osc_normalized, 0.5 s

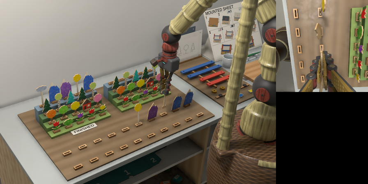R 425 251 149, 0 1 -100, 94 33 0, 3. Base. Camera -1031 849 1155, 80 -26 -55, -28 -96 4

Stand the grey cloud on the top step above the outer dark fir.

[0.379, 0.298, 0.454, 0.000, 0.000, 0.000, 1.00, 0.000, 0.000, 0.000]
